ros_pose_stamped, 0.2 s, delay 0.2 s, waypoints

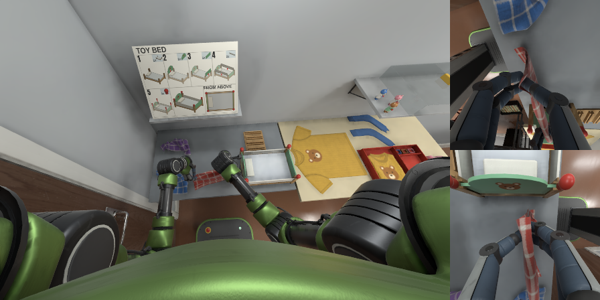R 439 -54 142, -4 -24 -97, -99 -11 7, 0, tips 0 -4 144, 12 6 148, -12 11 144. L 406 153 144, -13 -20 -97, 96 -27 -8, 0, tips 0 2 145, 12 -11 145, -12 -8 148. Base. Camera 97 -3 1004, 47 -3 -88, -6 -100 0
right_pose: {position: {x: 0.4390, y: -0.0538, z: 0.1422}, orientation: {x: 0.744, y: -0.657, z: 0.066, w: 0.103}}
right_gripper: {position: 0.0000}
right_thumb: {thumb_x: 0.0000, thumb_y: -0.0036, thumb_z: 0.1445}
right_index: {index_x: 0.0115, index_y: 0.0063, index_z: 0.1476}
right_middle: {middle_x: -0.0115, middle_y: 0.0105, middle_z: 0.1440}
left_pose: {position: {x: 0.4061, y: 0.1526, z: 0.1441}, orientation: {x: 0.790, y: 0.601, z: -0.114, w: 0.039}}
left_gripper: {position: 0.0000}
left_thumb: {thumb_x: 0.0000, thumb_y: 0.0021, thumb_z: 0.1452}
left_index: {index_x: 0.0115, index_y: -0.0109, index_z: 0.1446}
left_middle: {middle_x: -0.0115, middle_y: -0.0079, middle_z: 0.1480}
base: {forward: 0.0000, left: 0.0000, turn_left: 0.000}

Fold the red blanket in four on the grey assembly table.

right_pose: {position: {x: 0.4010, y: -0.0516, z: 0.1702}, orientation: {x: 0.756, y: -0.644, z: 0.059, w: 0.096}}
right_thumb: {thumb_x: 0.0000, thumb_y: 0.0156, thumb_z: 0.1332}
right_index: {index_x: 0.0115, index_y: -0.0135, index_z: 0.1380}
right_middle: {middle_x: -0.0115, middle_y: 0.0014, middle_z: 0.1402}
left_pose: {position: {x: 0.3620, y: 0.1512, z: 0.1701}, orientation: {x: 0.793, y: 0.594, z: -0.131, w: 0.037}}
left_thumb: {thumb_x: 0.0000, thumb_y: -0.0190, thumb_z: 0.1321}
left_index: {index_x: 0.0115, index_y: 0.0003, index_z: 0.1400}
left_middle: {middle_x: -0.0115, middle_y: 0.0132, middle_z: 0.1380}
base: {forward: 0.0000, left: -0.0001, turn_left: 0.000}
